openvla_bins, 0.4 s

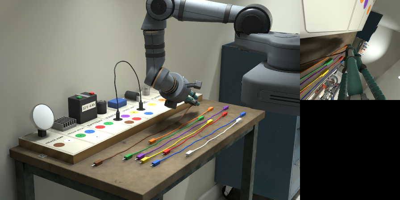R 170 3 1813, 50 27 82, -58 -60 55, 14. Base. Camera 585, 1 -96 -29

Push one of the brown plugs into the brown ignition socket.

99 99 82 52 139 147 0 128 128 128
